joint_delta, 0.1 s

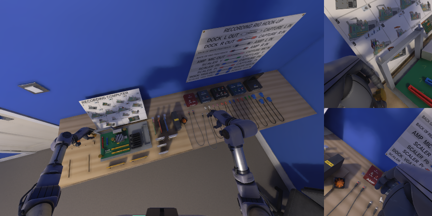R joints -7 27 123 29 -75 0, 432 -331 246, 0 0 -100, 96 26 0, 62, tips 15 8 124, 24 85 125, 5 85 125, -11 40 66, -27 38 59. L joints -2 43 62 83 -47 -40, 376 544 49, -8 -25 -97, -99 10 5, 9, tips 13 -29 124, 22 -61 125, 5 -45 63, -12 -43 56, -28 -40 51. Torso joints 776. Base. Head 0 66. Camera 220 0 926, 41 0 -91, 0 -100 0

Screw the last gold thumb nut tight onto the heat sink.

R500500500500500500499t500500500i500500500m500500500r500500500l500500500 L464526562499508553491t506476492i498524490m500500500r500500500l500500500 B500500500
